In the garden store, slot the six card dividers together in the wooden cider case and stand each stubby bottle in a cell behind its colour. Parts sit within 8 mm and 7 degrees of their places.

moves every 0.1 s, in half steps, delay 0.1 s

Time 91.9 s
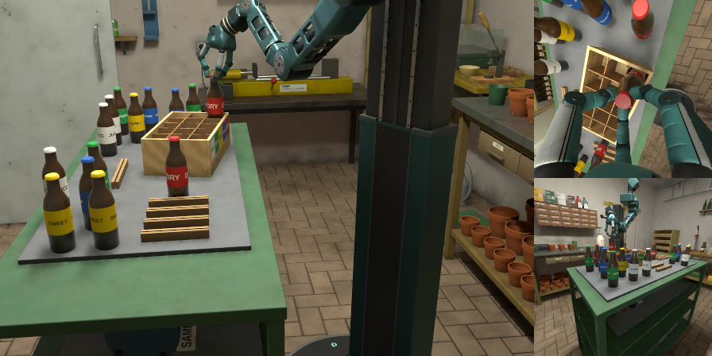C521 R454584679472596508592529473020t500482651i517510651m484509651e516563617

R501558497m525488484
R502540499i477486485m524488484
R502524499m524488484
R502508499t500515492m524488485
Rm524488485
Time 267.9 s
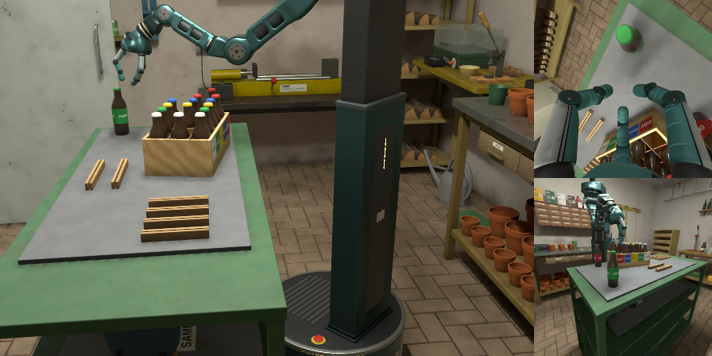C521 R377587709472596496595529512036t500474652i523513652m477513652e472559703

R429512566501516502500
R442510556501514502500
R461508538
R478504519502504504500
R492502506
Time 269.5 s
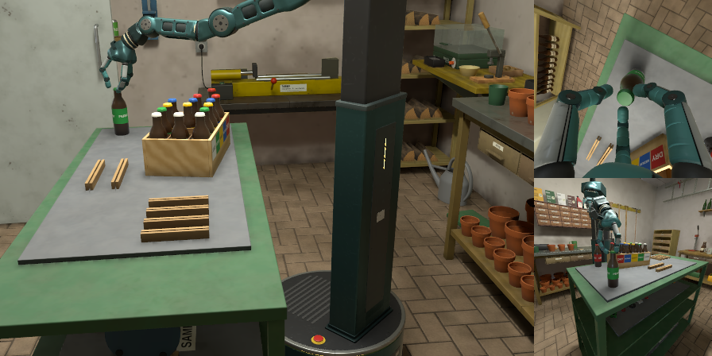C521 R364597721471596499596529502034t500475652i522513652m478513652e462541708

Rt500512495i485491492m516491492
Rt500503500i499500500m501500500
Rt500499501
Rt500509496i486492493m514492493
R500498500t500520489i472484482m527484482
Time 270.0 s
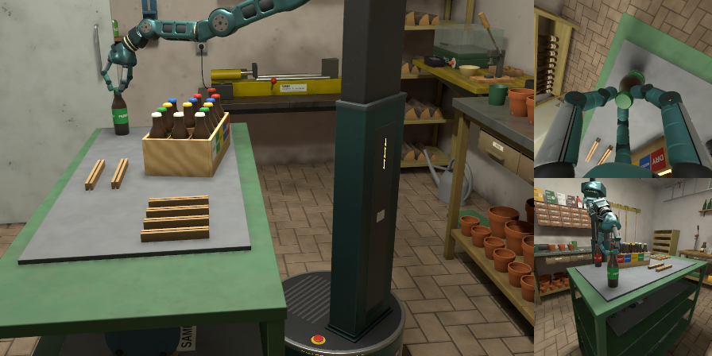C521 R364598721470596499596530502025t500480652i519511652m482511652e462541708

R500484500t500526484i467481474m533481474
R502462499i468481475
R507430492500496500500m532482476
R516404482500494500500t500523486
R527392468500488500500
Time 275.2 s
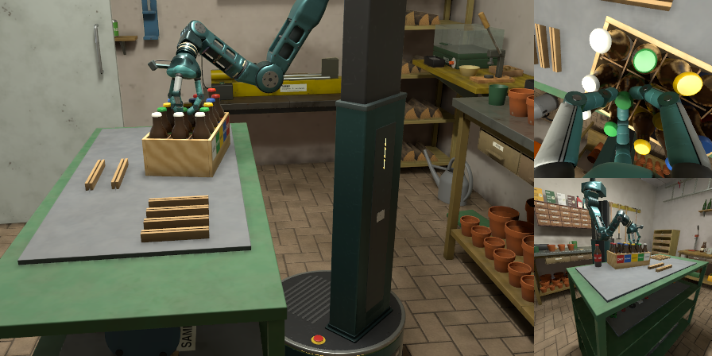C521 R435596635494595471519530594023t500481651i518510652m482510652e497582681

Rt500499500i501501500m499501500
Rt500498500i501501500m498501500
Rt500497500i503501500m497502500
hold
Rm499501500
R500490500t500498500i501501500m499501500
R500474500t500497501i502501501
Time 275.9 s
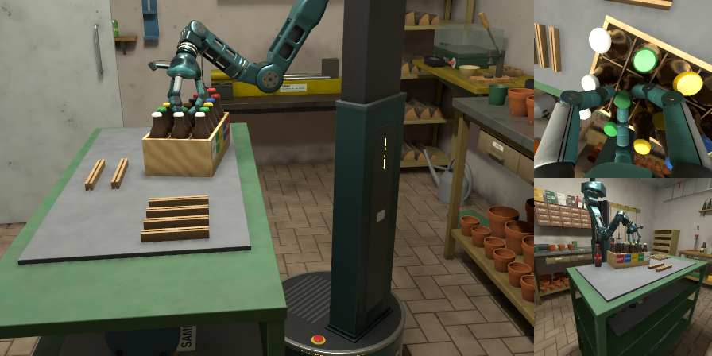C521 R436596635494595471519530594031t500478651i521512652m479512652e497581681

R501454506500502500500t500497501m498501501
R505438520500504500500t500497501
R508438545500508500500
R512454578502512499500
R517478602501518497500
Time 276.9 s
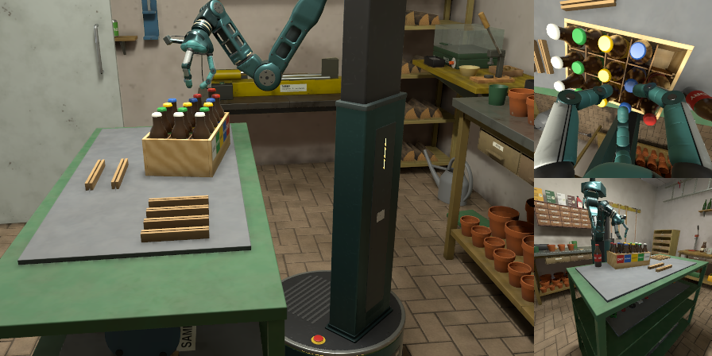C521 R441583671487595473541530586036t500473652i522513653m477513652e500584698

R519516612502528499500
R519516612502530499500
R520516610502530499500
R518514604502528499500
R514512586502522499500
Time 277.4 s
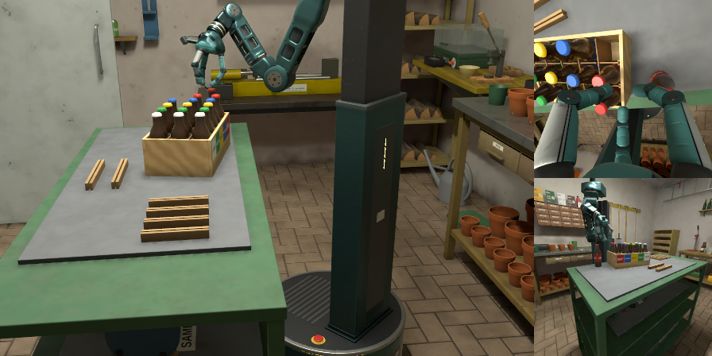C521 R446588701480596478562530572036t500473652i522513653m477513652e509587708

R510508559500516500500
R506504532500510500500
R501502513
hold
hold
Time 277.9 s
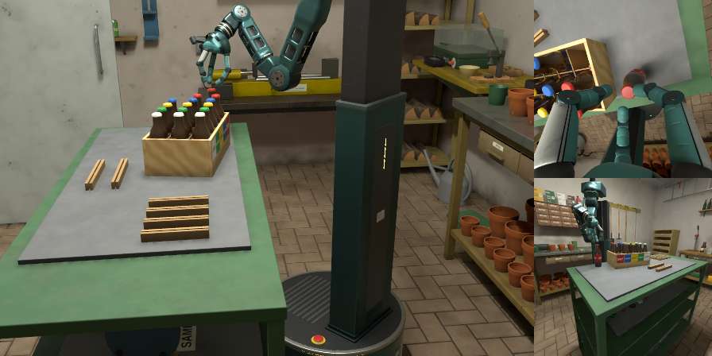C521 R448589712478595480570530565036t500473652i522513653m477513652e511587710

hold
hold
hold
R498500501
hold
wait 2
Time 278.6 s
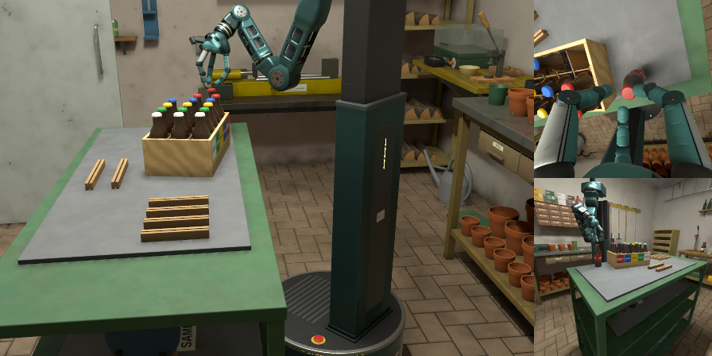C521 R448589712478596480570530565036t500473652i522513653m477513652e511587710

R502516499
R502532499
R502538499499500498500
R503536501t500502500i497498500m502499500
R501524502t500508500i495497500m507496500
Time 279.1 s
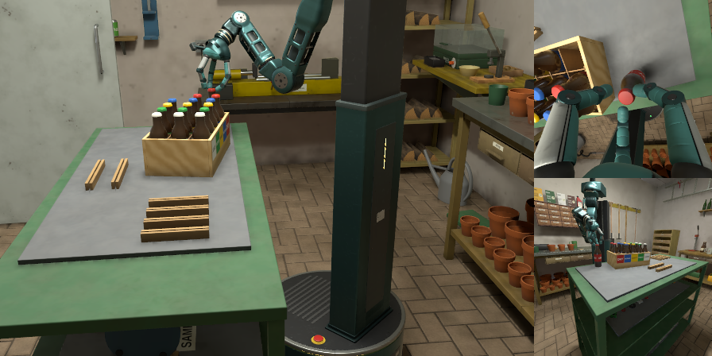C521 R448596712479596480570529565035t500474652i522513653m478513652e515589708

R500512500t500510500m509495500
Rt500505500i495497500m505497500
Rt500502500i499499499m501499499
Rt500508496i488493494m512493493
Rt500516492i478488487m522487487
R500496500t500517491i477487486m524486486
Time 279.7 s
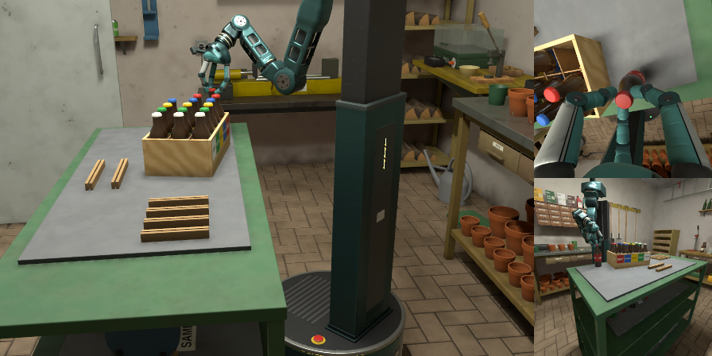C521 R448598712479596480570529565022t500482652i518510652m483510652e516589707

R500482500t500518490i475486484m525486484
R497462499m525485483
R492432497t500520488i472484480m528484480
R485406492500504500500t500519489i473485482m527485481
R468396479502506499500t500521488i470483479m530483479
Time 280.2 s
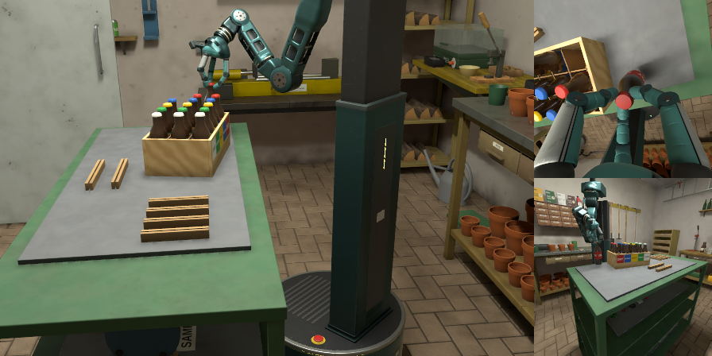C521 R447588712479596480570529565020t500483651i517510652m484509652e508585712

R452402467500508500500t500524486i467481476m533481475
R440416451500512500500t500525485i466481474m534481474
R435430437500516500500
R437446421500516500500m534481473
R441460413501516502500
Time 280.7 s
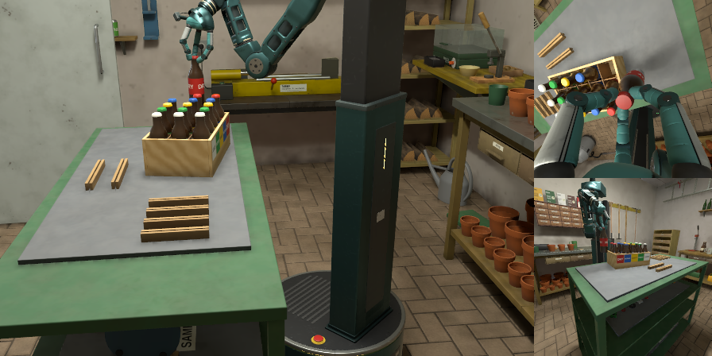C521 R433566700478596483577528557019t500484651i517510652m484509652e487573708

R458484414501514502500
R471506423499512503500
R486524451
R496528478
R500520496
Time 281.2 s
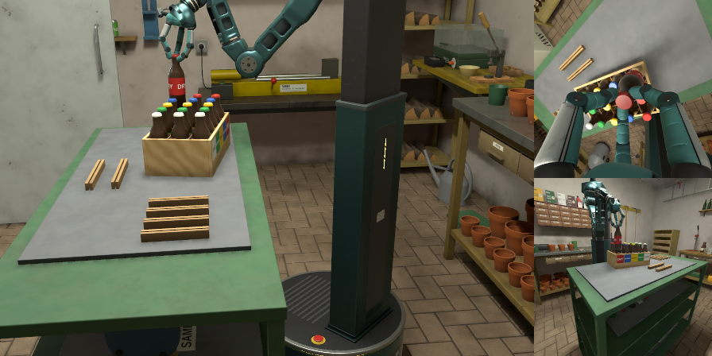C521 R424566681476596485582529550019t500484651i517510652m484509652e485574696

hold
hold
hold
R504506498502500499500
R504514500503500496500t500524486i467482475m533482475
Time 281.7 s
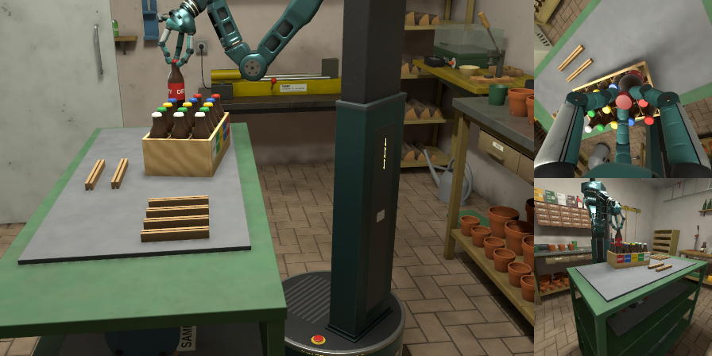C521 R424568681475596485582529550019t500484651i517510652m484509652e486575696

R504520500t500522487i469483477m531483477
R503524501t500521488i470484479m530484479
R500536500t500520489i471484480m529484480
R500550500i471485480m529484480
R502564499t500519489i472485481m528485481
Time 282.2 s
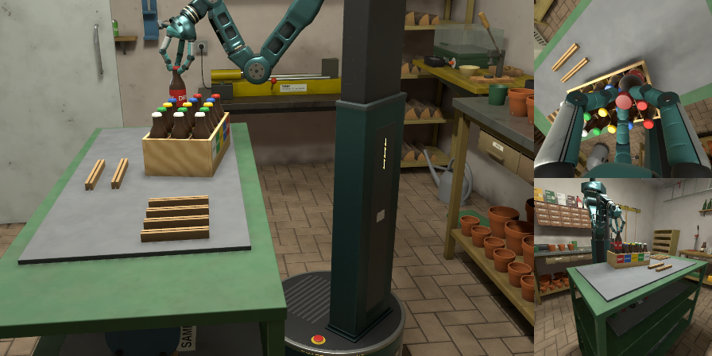C521 R424576681477596486582527550020t500484651i517510652m484509652e492580695

R502570499i472485481m528485481
R502568499t500519490i472486482m528485482
R501560502i472486482m528485482
R501542502i472486482m528485482
R501526502t500518490i472486482m528485482
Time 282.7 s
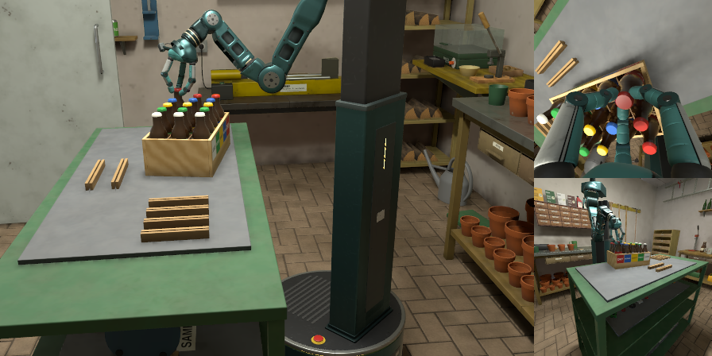C521 R424594681477596486582527550020t500484651i517510652m484509652e503586694

R502510499i473486482m527486482
Ri473486482m527486482
Ri473486482m527486482
Ri473486482m527486482
R500502500t500514493i479489488m521489488
R500500500t500505498i492496497m508496497
Rt500499500i501500500m499500500
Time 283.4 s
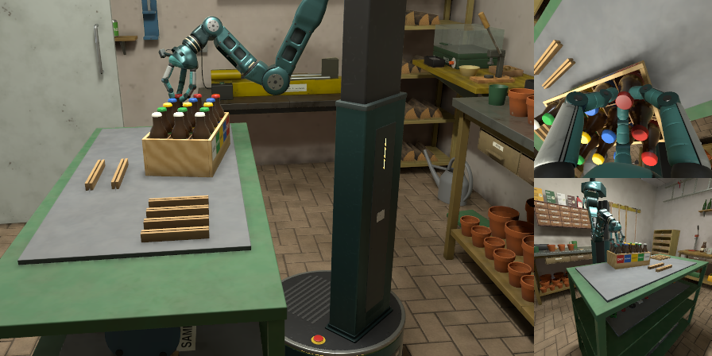C521 R424596681477596486582527550021t500483651i517510652m483510652e504586694

Rt500499500
Rt500498500i501501500m499501500
Rt500498500i501501500m498501500
Rt500495500i504502500m495503500
Rt500494501i505503500
hold
R500496500t500497500i502501500
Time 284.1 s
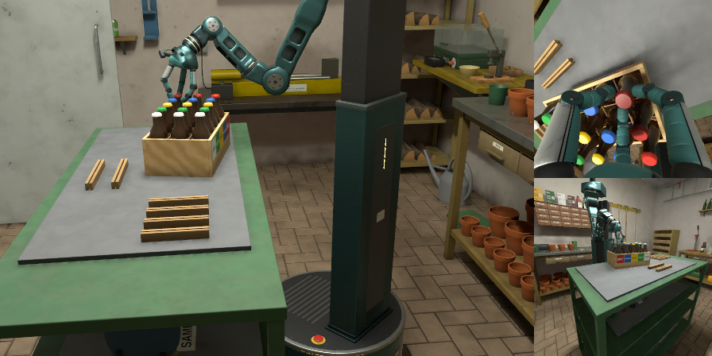C521 R424596681477596486582527550034t500476652i523513652m478513652e504586694

R500488500
R500476500t500499500
R500454500
R500436500t500496500i502501500m497502500
R500426500t500491500i507504500m492504500
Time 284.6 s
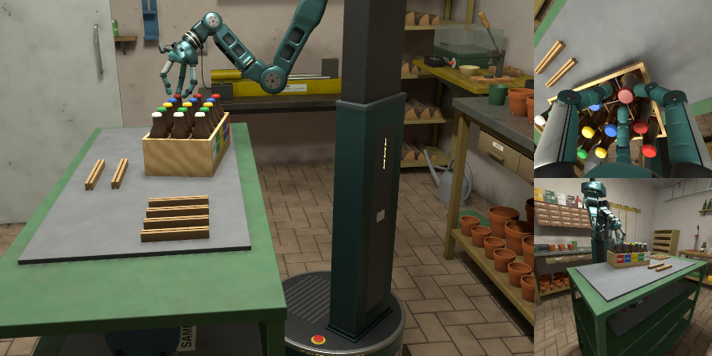C521 R424589681476596486582527550037t500473652i524514652m477513653e499583695

R500428500t500486500i511507500m488507500
R500444500
R500466500
R500484500
hold
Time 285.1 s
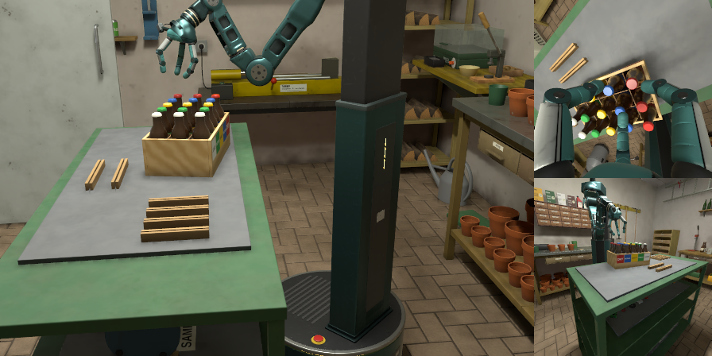C521 R424575681477596486582527550064t500459652i535520653m465520653e490578695

hold
hold
hold
hold
hold
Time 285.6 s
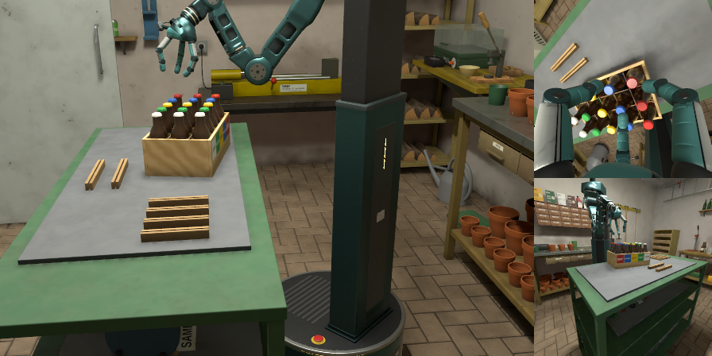C521 R424575681477596486582527550065t500459652i535520653m465520653e490578695

hold
hold
hold
hold
hold
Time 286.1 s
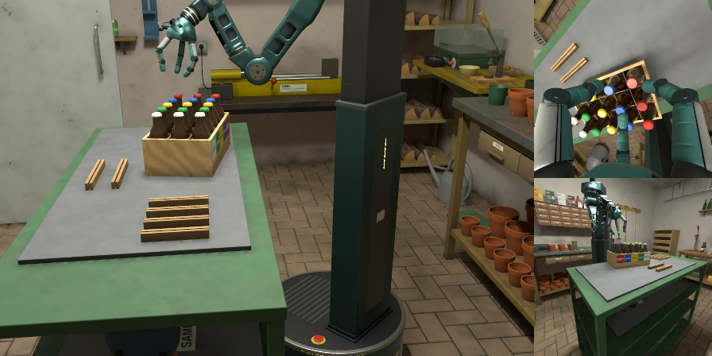C521 R424575681477596486582527550065t500459652i535520653m465520653e490578695

done
